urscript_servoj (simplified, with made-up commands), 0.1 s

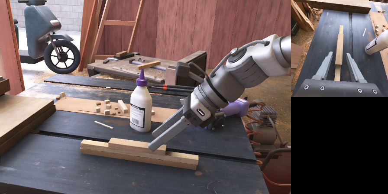R joints -84 76 -60 118 -37 -34 -79, 509 264 841, 66 13 -74, 19 -98 0, 45. Torso joints 317. Camera 366 737 1134, 32 -87 -37, -93 -36 4
servoj([-1.4735, 1.3208, -1.0520, 2.0657, -0.6536, -0.5974, -1.3829])
rq_move(112)
set_torso([0.317])

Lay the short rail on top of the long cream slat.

servoj([-1.5226, 1.2126, -1.0924, 2.1479, -0.7217, -0.5802, -1.3916])
rq_move(81)
